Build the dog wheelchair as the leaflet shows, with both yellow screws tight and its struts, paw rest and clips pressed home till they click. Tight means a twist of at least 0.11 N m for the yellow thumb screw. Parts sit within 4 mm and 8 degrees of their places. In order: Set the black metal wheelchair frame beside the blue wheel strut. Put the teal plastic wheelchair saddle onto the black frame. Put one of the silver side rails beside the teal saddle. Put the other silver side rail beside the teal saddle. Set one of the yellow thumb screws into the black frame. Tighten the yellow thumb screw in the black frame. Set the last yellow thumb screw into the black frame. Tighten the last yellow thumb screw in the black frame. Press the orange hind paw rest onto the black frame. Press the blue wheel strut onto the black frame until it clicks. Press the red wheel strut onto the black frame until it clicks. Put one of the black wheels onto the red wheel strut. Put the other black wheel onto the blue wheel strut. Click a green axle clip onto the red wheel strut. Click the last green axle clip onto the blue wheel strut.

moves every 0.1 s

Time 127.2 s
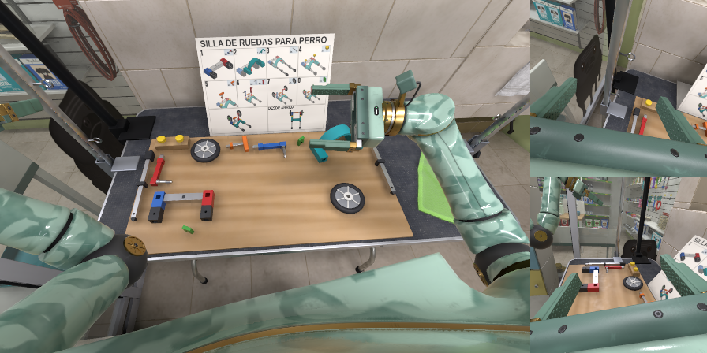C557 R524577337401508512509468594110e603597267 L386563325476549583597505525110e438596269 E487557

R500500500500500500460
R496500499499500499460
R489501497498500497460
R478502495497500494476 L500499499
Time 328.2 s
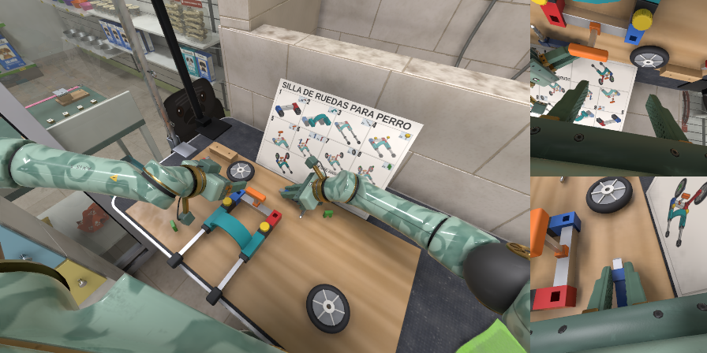C550 R518641353436565542555501583017e582578271 L476613345543565563418499557080e385553302 E522550

R500481498494504502500e510489503
R500485498490507503500
R500490497488509504500
R500494496486510505500
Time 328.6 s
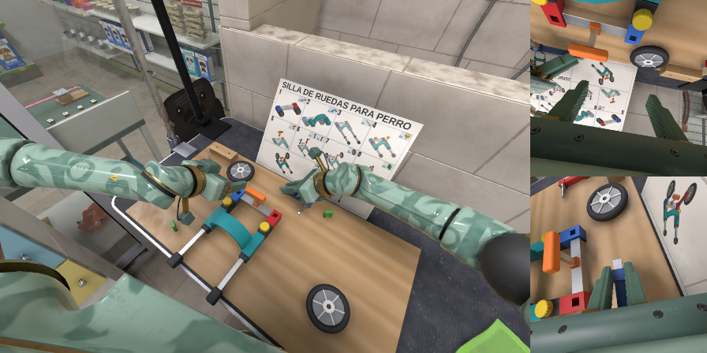C550 R518636352437567539564516575017e585573272 L476613345543565563418499557080e385553302 E522550

R501495497485511505500
R500496497485511505500
R500496496486511504500
R500495496486511504500
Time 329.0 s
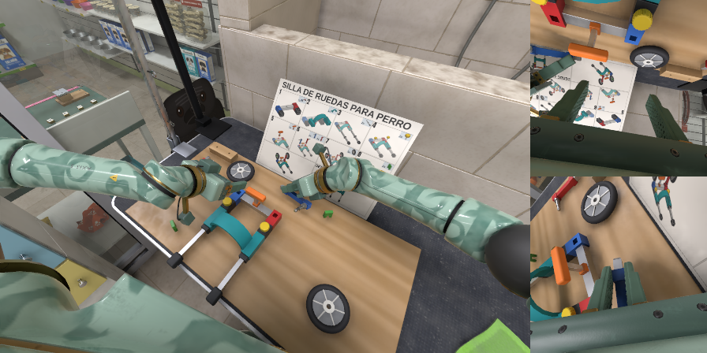C550 R518634351438571534573536558017e585570274 L476613345543565563418499557080e385553302 E522550

R500495496485511505500
R500495496485511505500
R500495497485511505500
R500495497485511505500
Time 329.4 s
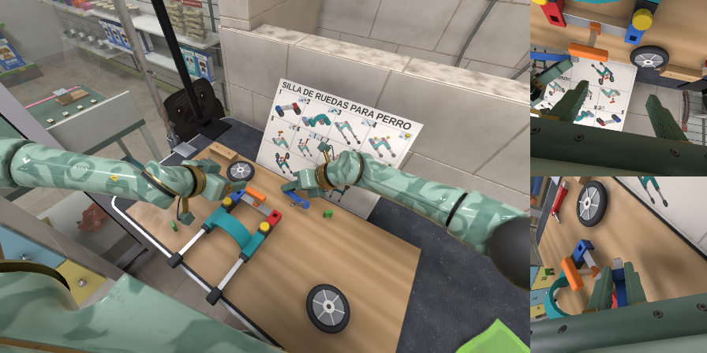C550 R518632349437573528577553535017e585567275 L476613345543565563418499557080e385553302 E522550

R500495496486511505500
R500495496486511505500
R500495496485511505500
R500495496485511505500
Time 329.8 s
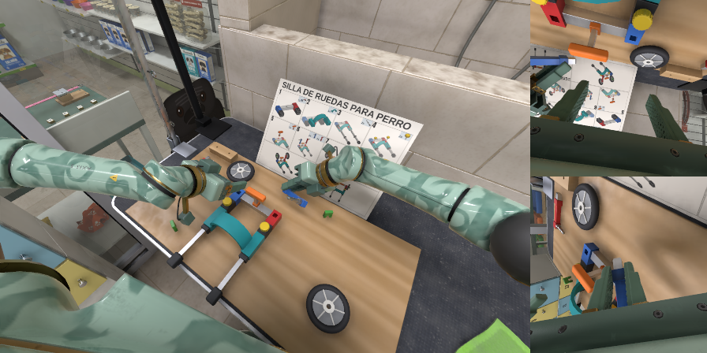C550 R518630348436573523576564509017e585566276 L476613345543565563418499557080e385553302 E522550

R500495497486511505500
R500495497486511505500
R500495496485511505500
R500495496485511505500
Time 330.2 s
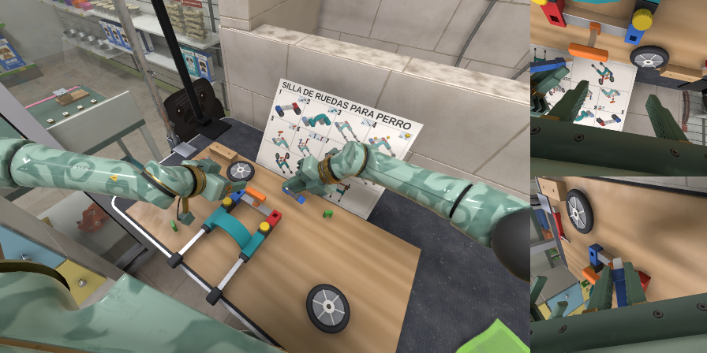C550 R518628347434573519571568485017e585564276 L476613345543565563418499557080e385553302 E522550

R500495496485511505500
R499494497486511505500
R499494497486511505500
R500494496485511505500
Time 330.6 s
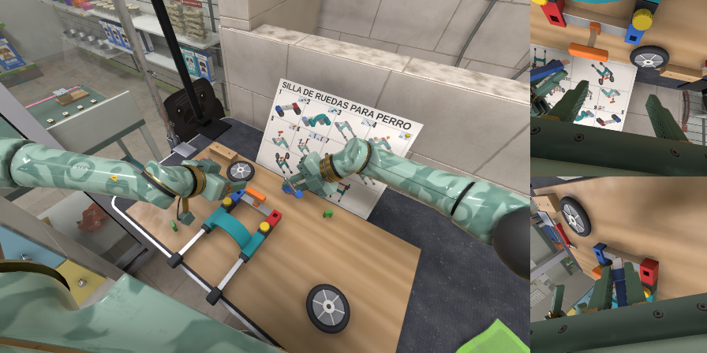C550 R517626345431571514559567455017e585564276 L476613345543565563418499557080e385553302 E522550

R500495497485511505500
R500494497486511505500
R499494496486511505500
R500494496485511505500
